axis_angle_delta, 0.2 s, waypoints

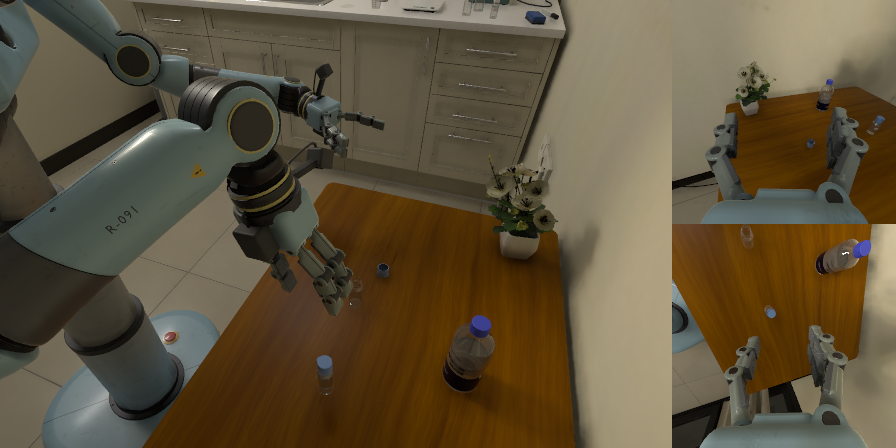R 375 -403 253, 24 -12 -96, 57 -78 24, 62. L 627 -58 238, 42 -90 -13, -90 -43 0, 104. Camera 281 -690 617, 30 70 -65, 91 -40 -1

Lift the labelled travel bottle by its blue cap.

right position: 0.0 0.1 -2.0; rotation: 0.28 -0.94 0.19 0.1
left position: 0.0 0.1 -2.0; rotation: 0.15 -0.72 0.68 0.1
